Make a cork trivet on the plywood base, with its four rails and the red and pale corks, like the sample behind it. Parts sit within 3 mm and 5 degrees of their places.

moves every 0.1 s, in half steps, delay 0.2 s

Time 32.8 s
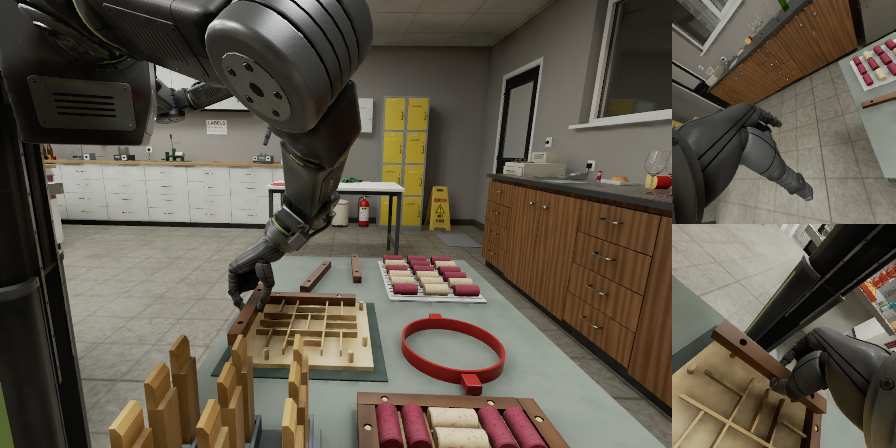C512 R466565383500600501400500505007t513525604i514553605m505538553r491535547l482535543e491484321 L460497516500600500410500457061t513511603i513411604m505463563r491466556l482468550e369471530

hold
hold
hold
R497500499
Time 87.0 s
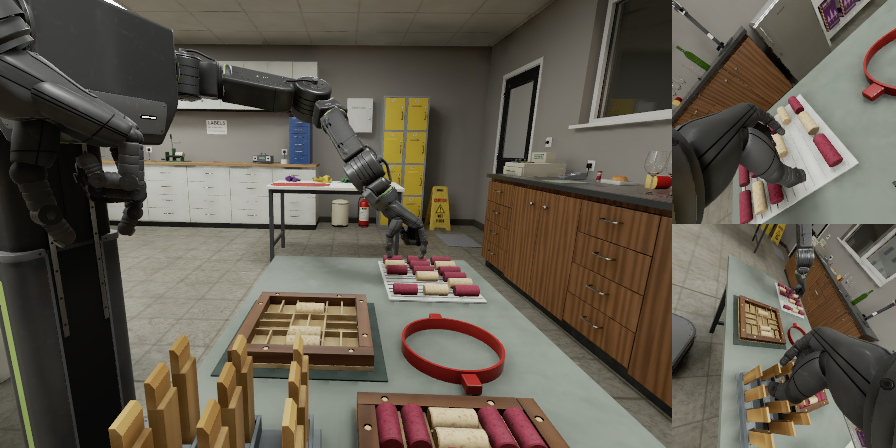C512 R454517317500600500564500577016t512520604i513560605m505536562r491534555l482532550e368463294 L546557436499600500400499501037t512495605i512427605m506463562r492466555l482467550e483471486

L537532529e501526474
L517526513
hold
hold
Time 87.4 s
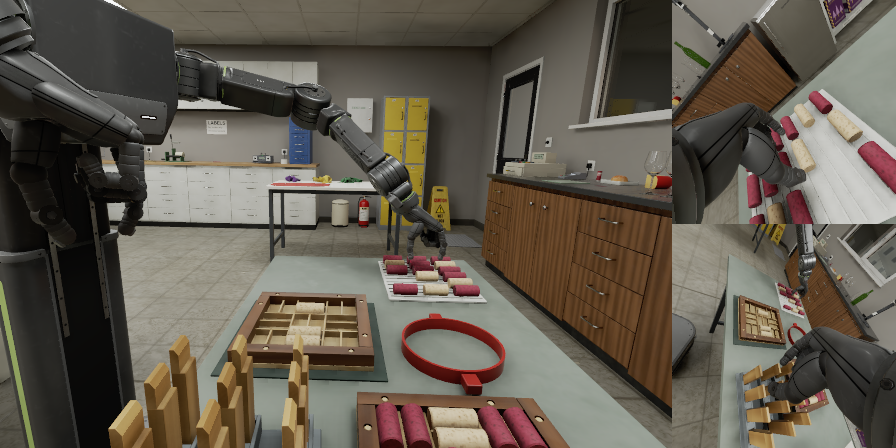C512 R455517317500600500564500577016t512520604i513560605m505536562r491534555l482532550e368464294 L554562443500600500400500501037t512495605i512427605m506463562r492466555l482467550e483475483

hold
L496500500
hold
hold
L498514501
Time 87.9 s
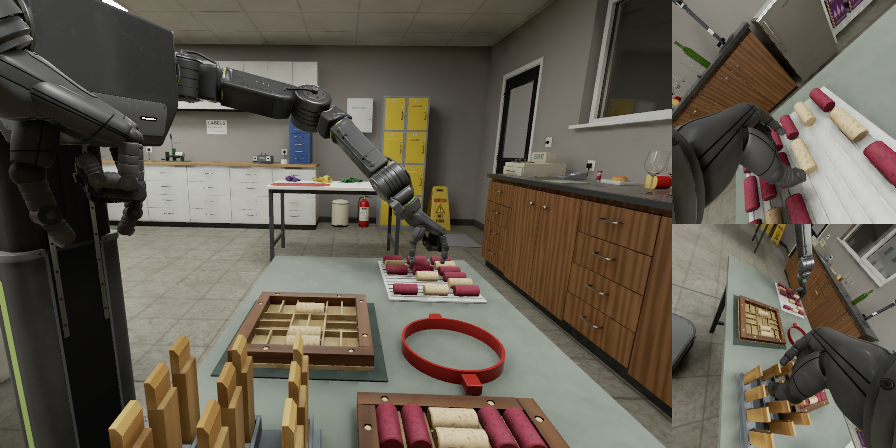C512 R454517317500600500564500577016t512520604i513560605m505536562r491534555l482532550e368464294 L555563443500600500400500501037t512495605i512427605m506463562r492466555l482467550e483476483

L498530501500502500500
L498540501
L499540503t500498500i500502500
L497528502t500496500i500505500
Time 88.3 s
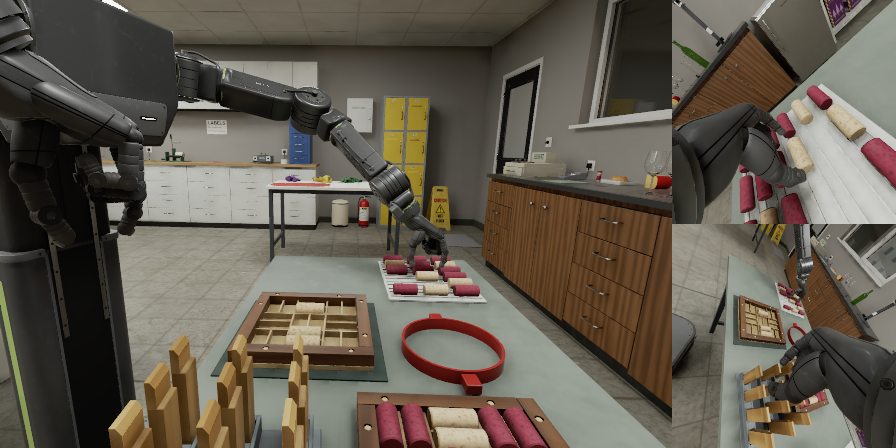C512 R454517317500600500564500577016t512520604i513560605m505536562r491534555l482532550e368464294 L555566443500600500400500502037t512495605i512427605m506463562r492466555l482467550e482479481

L497516502t500496500
L497506502t500496500i500505500
L498498504t500496500
L497480502i500504500
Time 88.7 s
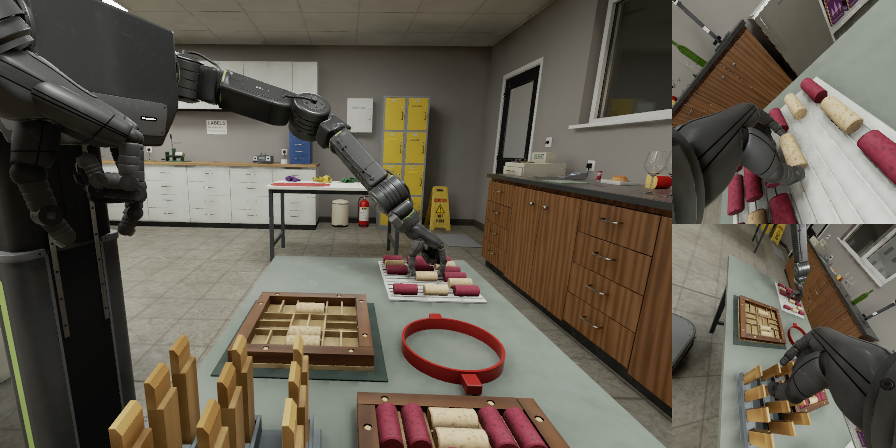C512 R454517317500600500564500577016t512520604i513560605m505536562r491534555l482532550e368464294 L555570443500600500400500502031t513491605i512432605m506463562r492466555l482467550e482482480

L495458498t500491499i501509499m500500498r500500498l500500498
L480434488t501485498i502515498m500500497e505448529
L457420474r500500497e505438536
L429432460t501484498i502517497m500500497l501500498e503442533
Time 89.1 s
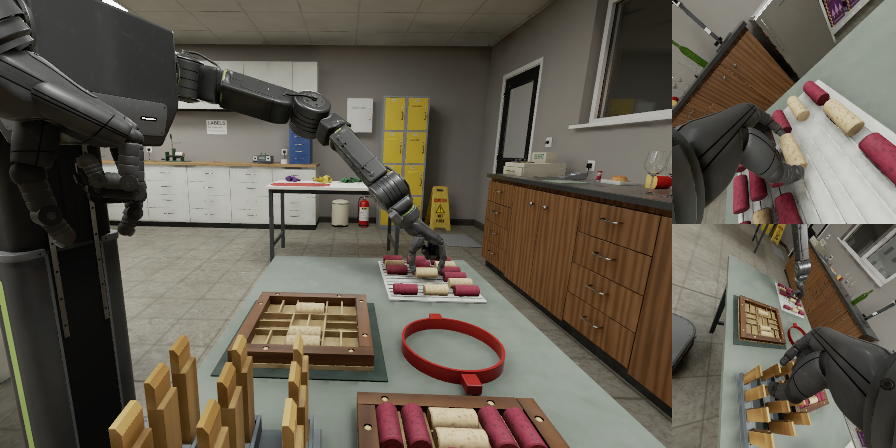C512 R455517317500600500564500577016t512520604i513560605m505536562r491534555l482532550e368464294 L554565442500600500400500502029t513490604i512433605m506463560r492466554l482467549e483478482

L407452445r500500498
L392474435m500500497r500500498l501500498
L387488431
L385494427m500500497r500500498l500500498
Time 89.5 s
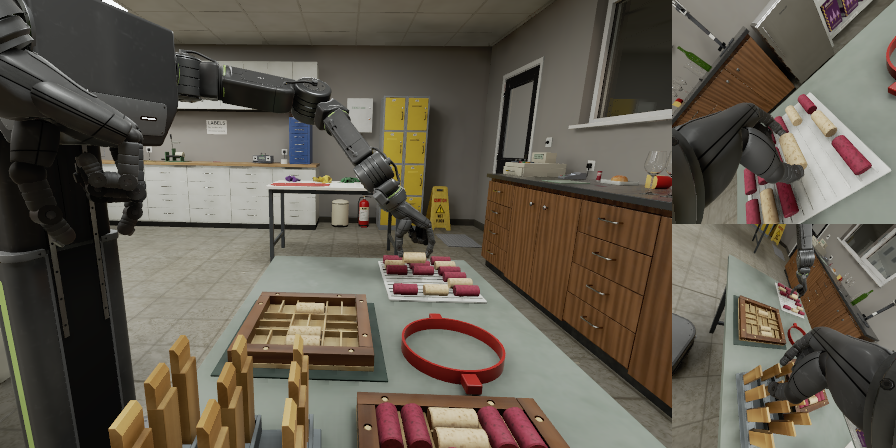C512 R454517317500600500564500577016t512520604i513560605m505536562r491534555l482532550e368464294 L541556434500600500400500502029t513490604i513433605m506463557r492466552l483467547e483470487

L385498427e506502474
L385498427m500500498r500500498l500500498e507506464
L384498430e508508457
L384498430e507512448
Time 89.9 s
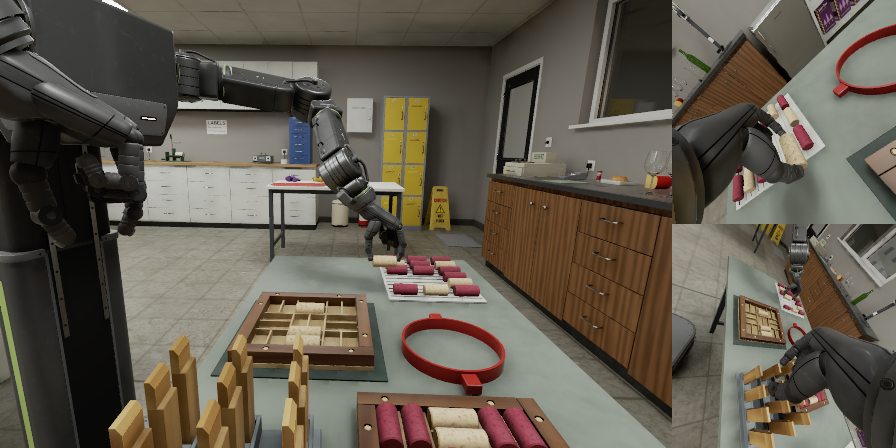C512 R454517317500600500564500577016t512520604i513560605m505536562r491534555l482532550e368464294 L523556422500600500400500502029t513490604i513433605m506463554r492466549l482467545e483470485

L384500430m500499499r500499499l500499499e506516441
L387504431e504522434
L391508433e503518427
L409518445e501512424
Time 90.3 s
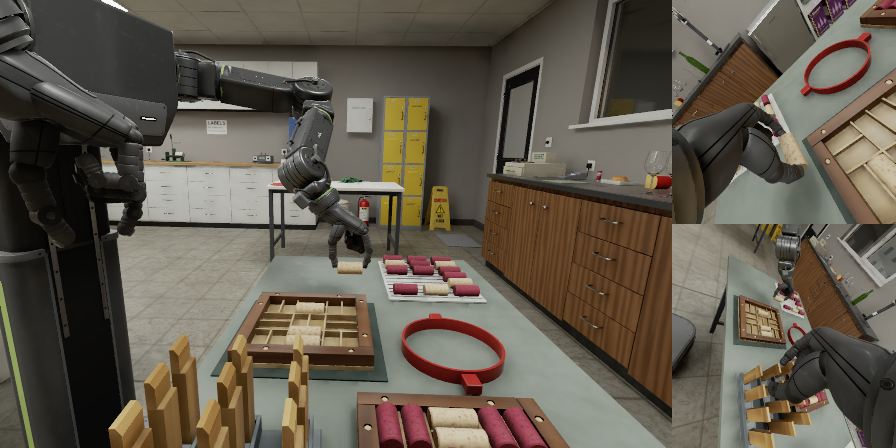C512 R454517317500600500564500577016t512520604i513560605m505536562r491534555l482532550e368464294 L504556410500600500400500502029t513490604i513433605m506462553r492466548l482466543e484473476

L432528460t502484498r500499499l500499500e498514435
L458528478e496514456
L479522491
L493512499
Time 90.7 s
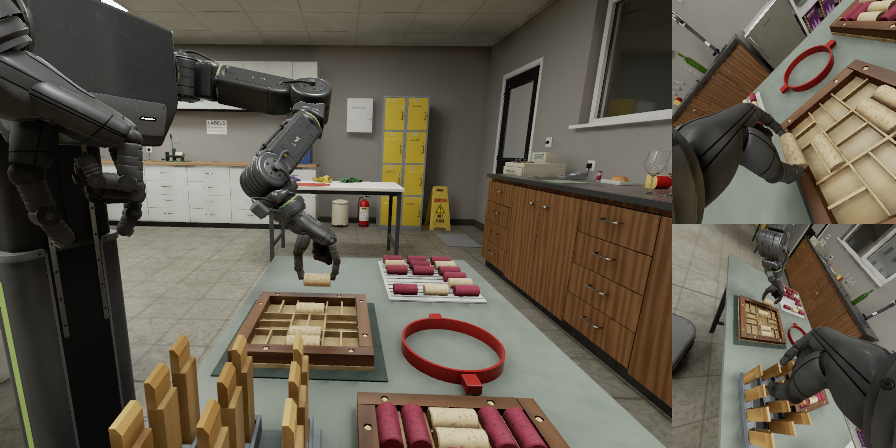C512 R454517317500600500564500577016t512520604i513560605m505536562r491534555l482532550e368464294 L491560402500600500400500502029t513490604i513433605m506462553r492465547l482465543e484475465

L498506501
hold
hold
hold
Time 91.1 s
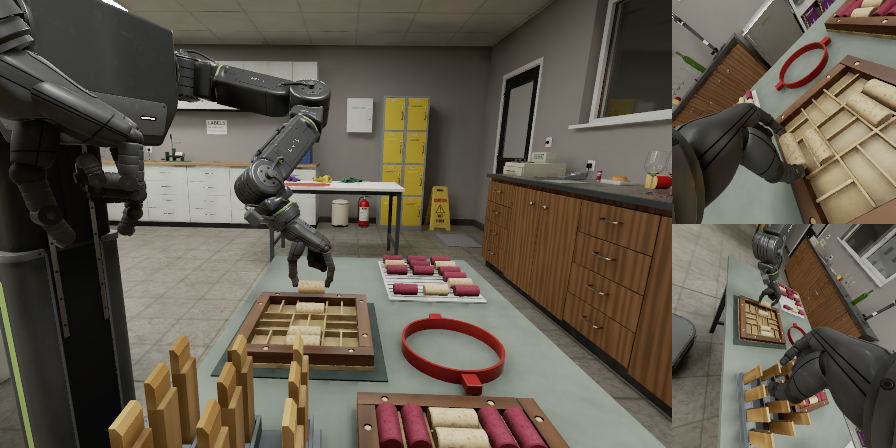C512 R454517317500600500564500577016t512520604i513560605m505536562r491534555l482532550e368464294 L491562402500600500400500502029t513490605i513434605m506462553r492465547l482465543e484476464

hold
hold
hold
L500498504
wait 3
L498516501500502500500
L498534501t500485498i501515498r499499499
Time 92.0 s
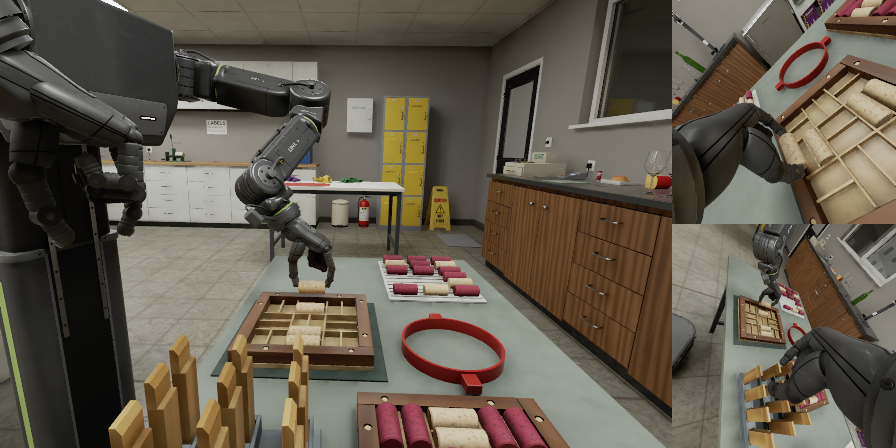C512 R454517317500600500564500577016t512520604i513560605m505536562r491534555l482532550e368464294 L491561402500600500400500502029t513490605i513434605m506462553r492465547l482465543e484476464

L498542501i501514498
L498536501t500489499i500511499r500499500
L499524503t500496500i500504500r501500500
Lt500501500i501500500r501501500
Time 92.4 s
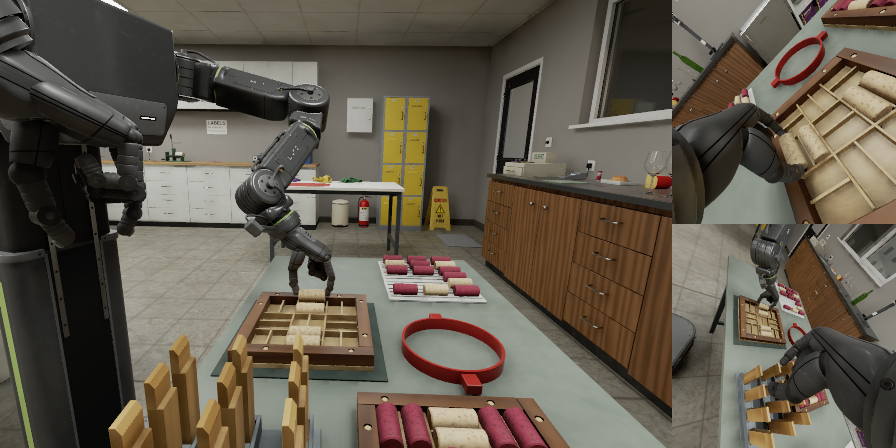C512 R454517317500600500564500577016t512520604i513560605m505536562r491534555l482532550e368464294 L491567402500600500400500503029t513490604i512433605m506462553r491464547l482465543e483480463

Lt501501500i501499500r500501500
Lt501502500i501499500
Lt500502500i500498500
Lt500504500i500497500
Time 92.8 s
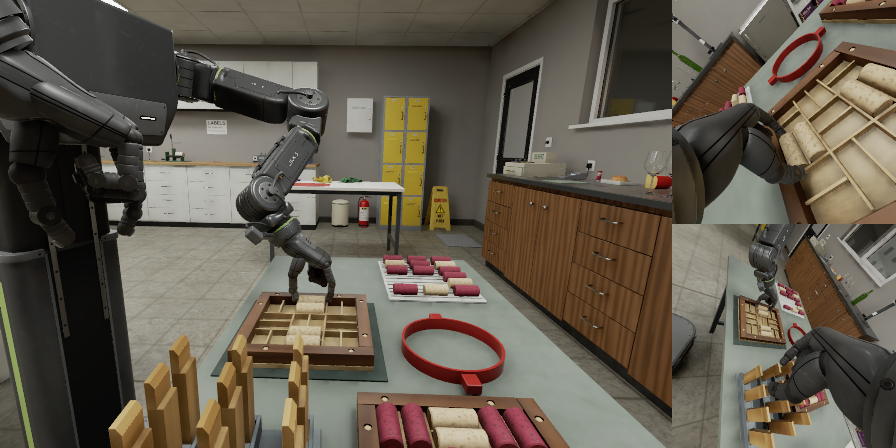C512 R454517317500600500564500577016t512520604i513560605m505536562r491534555l482532550e368464294 L491569402500600500400500503032t514492605i513431605m506462553r492465547l482465543e482481463

Lt500502500i500497500m500500501r500500501l500501501
L498496501m500501505r500500503l500500502
L499478503t499500500m500502506r500501503l500501503
L504456507m500501506r500501505e509468511
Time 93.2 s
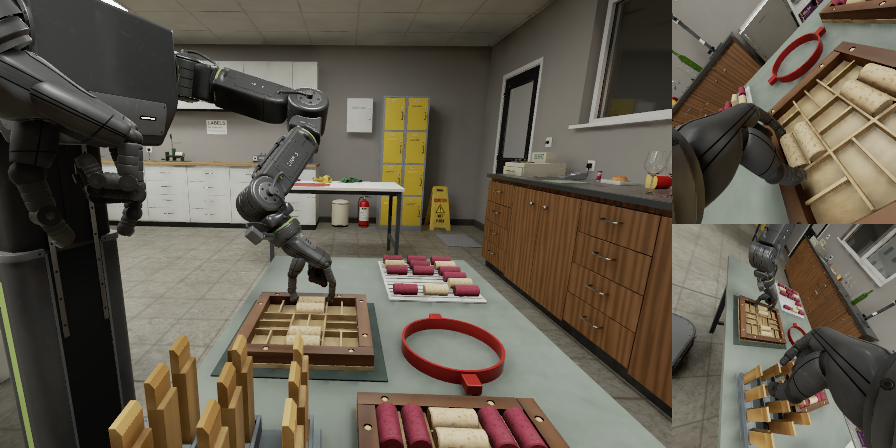C512 R454517317500600500564500577016t512520604i513560605m505536562r491534555l482532550e368464294 L491569402500600500400500503036t513495605i513428605m506463554r492465548l482466544e482481463

L522436527m500500505l501502503e513448536
L544428549r500500504l501501503e514434561
L566442573r500500502e509442580
L581464590t500499500r500500502e501452591
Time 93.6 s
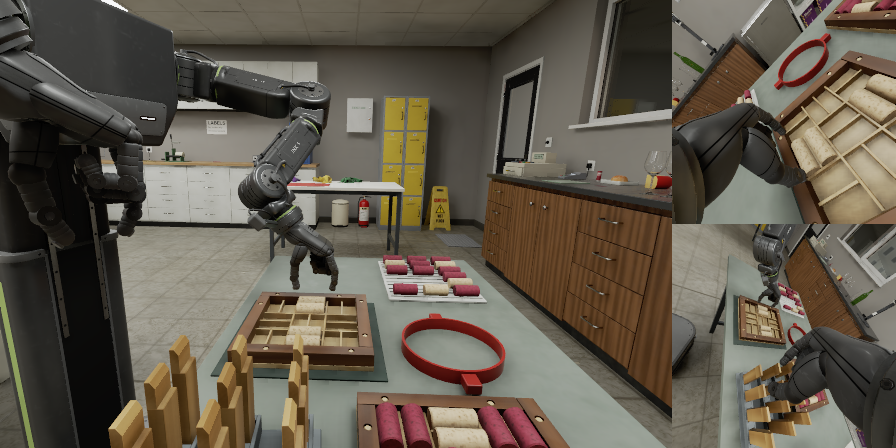C512 R454517317500600500564499577016t512520604i513560605m505536562r491534555l482532550e368464294 L494560405500600500400500503036t513495605i513428605m506464561r492466554l482467548e484475468

L590484598l500500501
L595494603l500500501e484492598
L596498604500498500500
L594498605
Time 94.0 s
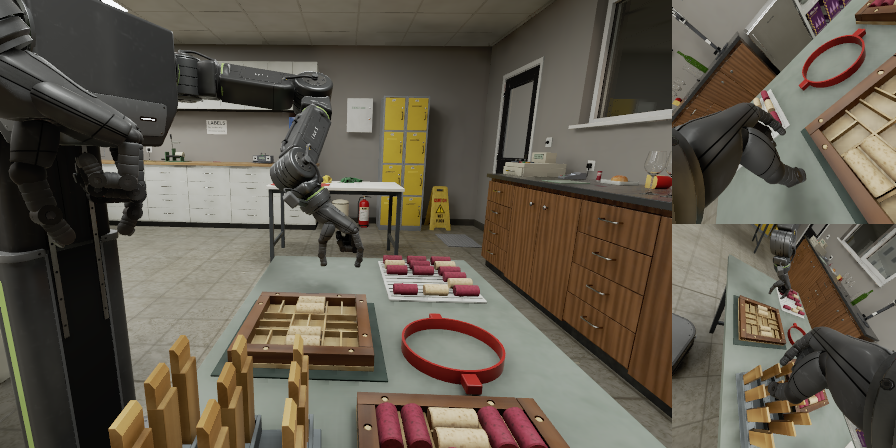C512 R454517317500600500564499577016t512520604i513560605m505536562r491534555l482532550e368464294 L508556420499600500400499503036t513494605i513428605m506464562r492466555l482467550e484469483

L594498605499498498500e473508582
L594500605
L594504605499498498500
L591510600
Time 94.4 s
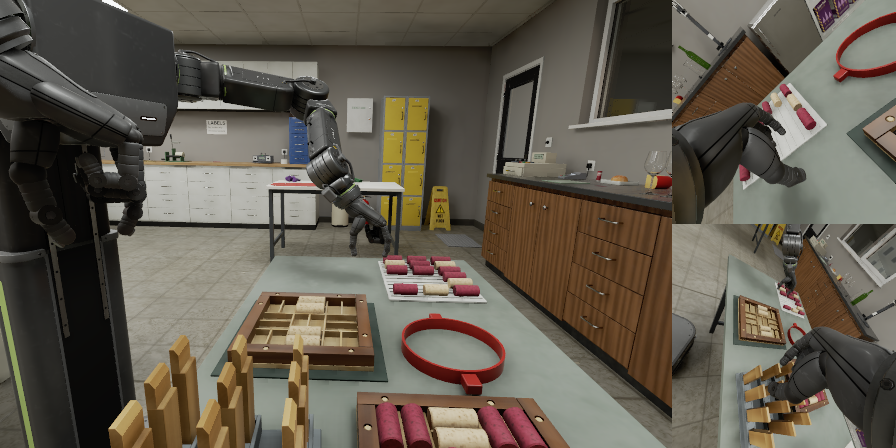C512 R454517317500600500564500577016t512520604i513560605m505536562r491534555l482532550e368464294 L526556439499600500400499502035t513494605i513428605m506464562r492466555l482467550e480469497

L575522584
L557532564
L533532539e503514489
L515524519
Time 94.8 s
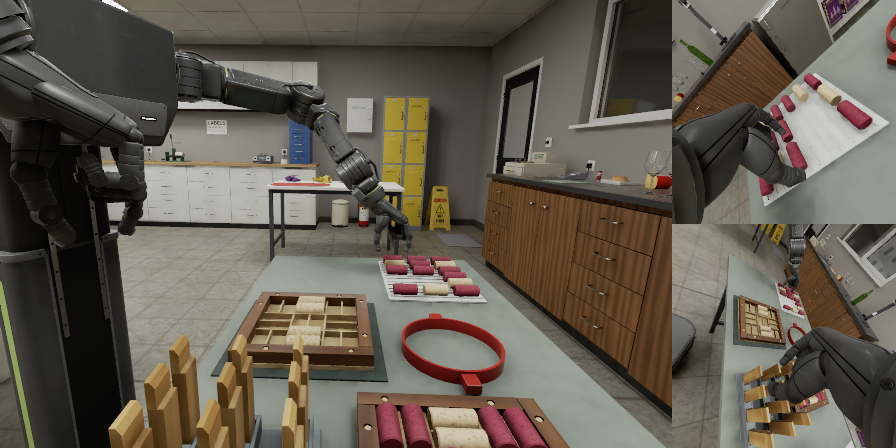C512 R454517317500600500564500577016t512520604i513560605m505536562r491534555l482532550e368464294 L537559451499600499400499502035t513494605i513428605m506464562r492466555l482467550e478471502

L504514507
hold
hold
hold
